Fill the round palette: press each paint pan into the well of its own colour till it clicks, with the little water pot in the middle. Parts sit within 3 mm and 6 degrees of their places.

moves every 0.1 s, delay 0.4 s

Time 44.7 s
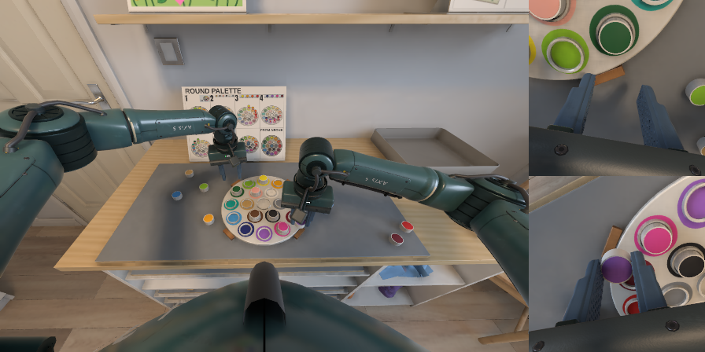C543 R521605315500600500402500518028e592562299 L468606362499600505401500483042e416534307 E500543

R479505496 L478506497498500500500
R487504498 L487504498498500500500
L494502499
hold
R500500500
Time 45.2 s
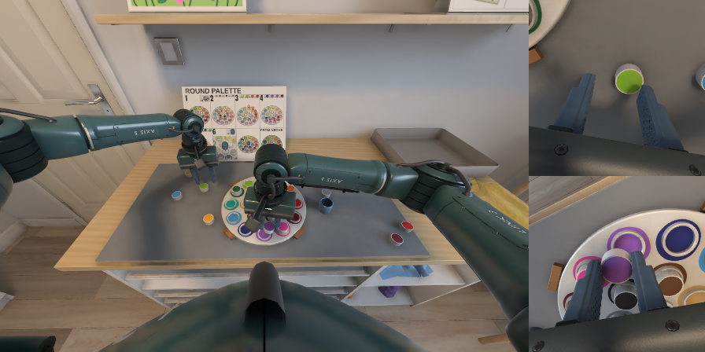C543 R503607313500600500402500518028e577561306 L449608359500600501401500483042e404536301 E500543

hold
R500501500
R500506500
R500511501
R500512501
R500511500
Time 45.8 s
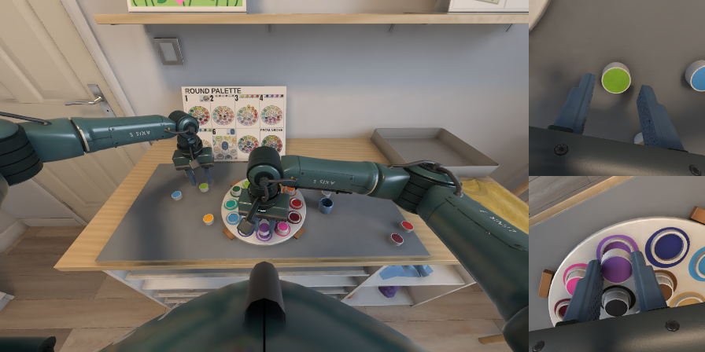C543 R501608312500600500402500518028e575561306 L448609359500600500401500483042e403536301 E500543

R500511500
R500512500
R500513500
hold
R499506499
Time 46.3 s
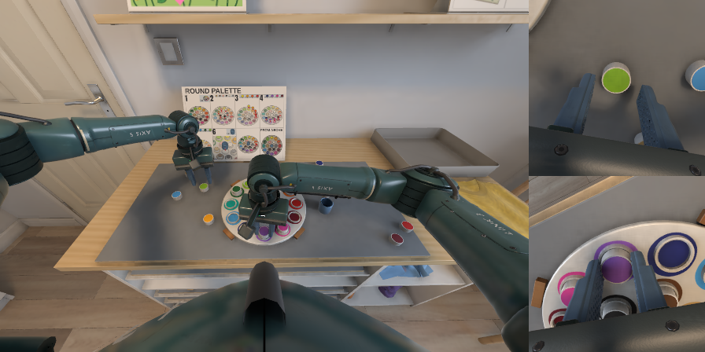C543 R501613313500600500402500518028e575563305 L448609359500600500401500483042e403536301 E500543

R500499499
R500497499
hold
hold
hold
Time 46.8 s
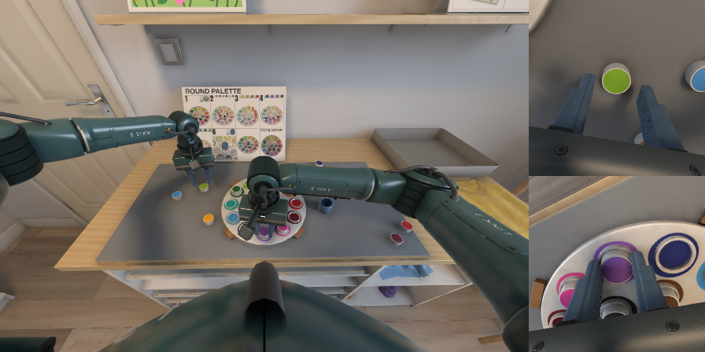C543 R501613313500600500402500518028e575563305 L448609359500600500401500483042e403536301 E500543

R499497499499500500514
hold
hold
hold
R500499501
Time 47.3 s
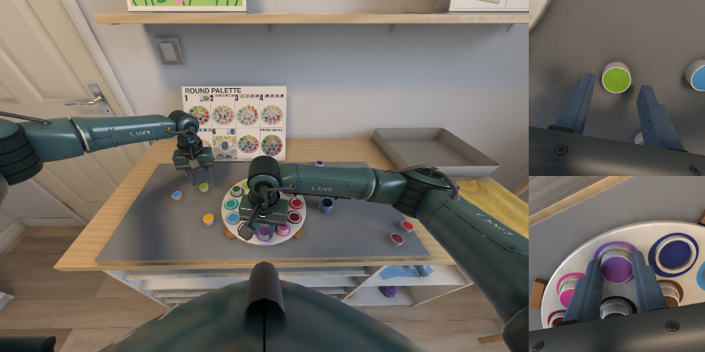C543 R501613313500600500402500518029e575563305 L448609359500600500401500483042e403536301 E500543

R501495501
R503490500
R511489500
R520490501
R533493502
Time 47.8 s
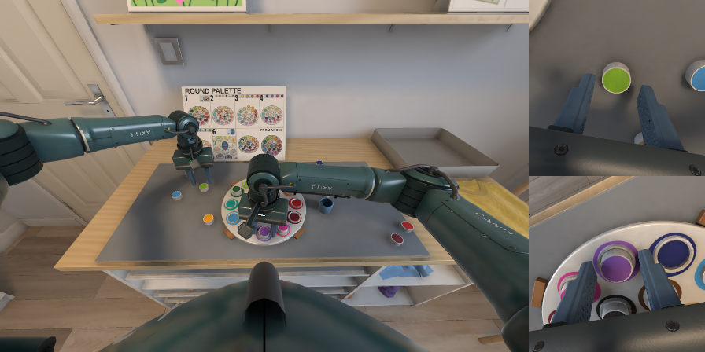C543 R501611313500600499402500518042e575563305 L448609359500600500401500483042e403536301 E500543

R542496503
R549498503
R552500503
R555501503
R555501503
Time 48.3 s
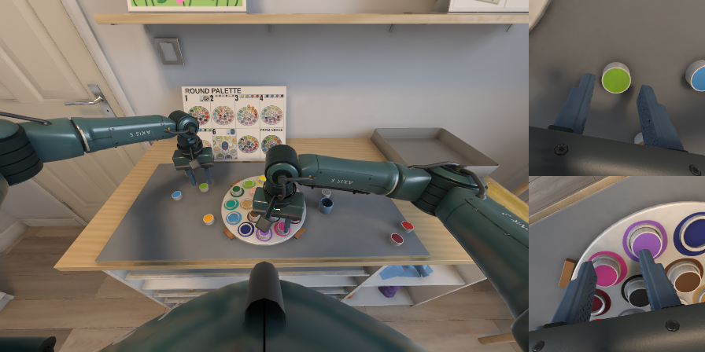C543 R514607313500600500402500518042e588560302 L448609359500600500401500483042e403536301 E500543

R554500503
R555500503
R555500503
R554500504
R553500504
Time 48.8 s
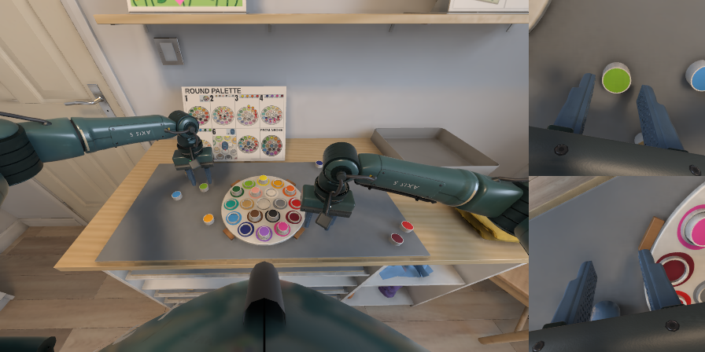C543 R543607315500600499402500518042e612556286 L448609359500600500401500483042e403536301 E500543

R555500504
R554500503
R554501503
R552502503
R550503503
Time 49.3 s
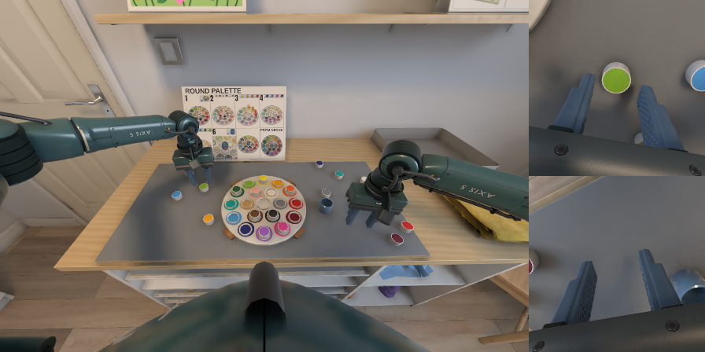C543 R572607316500600499402500518042e627550266 L448609359500600500401500483042e403536301 E500543

R542504503
R534506503
R524505502
R515504501
R506502500
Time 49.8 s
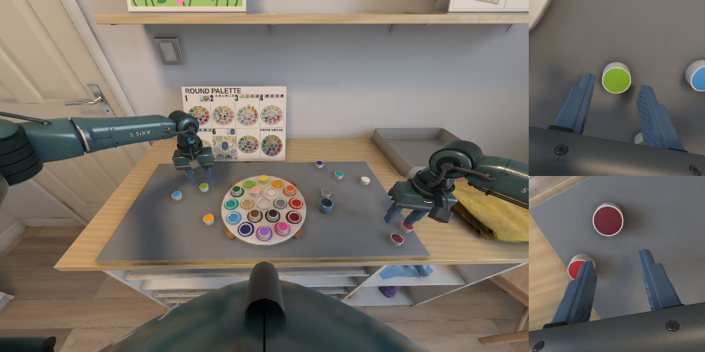C543 R599608317500600499402500518042e633545251 L448609359500600500401500483042e403536301 E500543

hold
R500500500
hold
R500501500
R500510501
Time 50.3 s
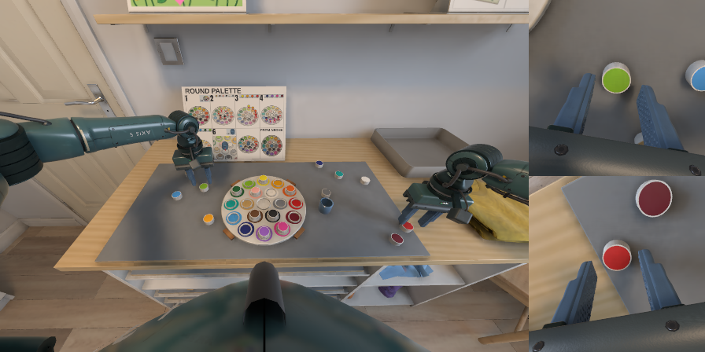C543 R606610318500600499402501518042e633545249 L448609359500600500401500483042e403536301 E500543

R500518500
R500516500
R500508500
R499503500
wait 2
R500500500500500501460
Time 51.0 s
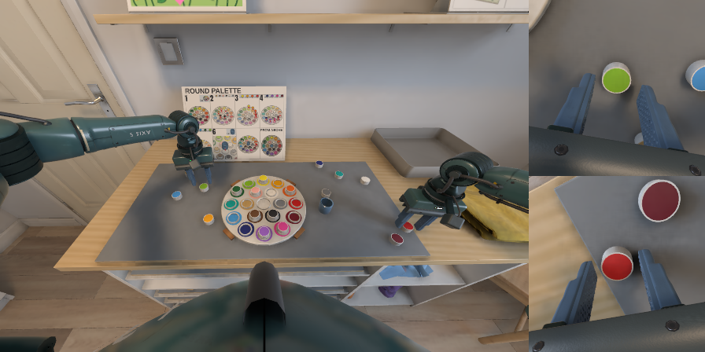C543 R606615318500600499402501518042e633546250 L448609359500600500401500483042e403536301 E500543

R500500500500500501460
R501500500500500500464
hold
R500499500
R499490500
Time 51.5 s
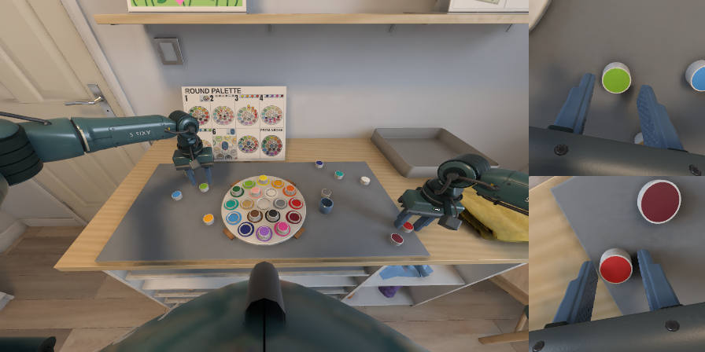C543 R606616318500600499402500518031e633546250 L448609359500600500401500483042e403536301 E500543

R497481501
R490478502
R481479505
R469483509
R459486512e491504529
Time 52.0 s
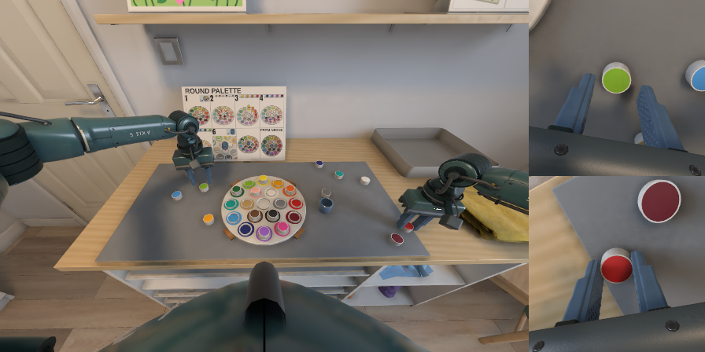C543 R606613318500600499402500518028e633545250 L448609359500600500401500483042e403536301 E500543

R453490513
R450493513
R448497514
R447499515
R448500514
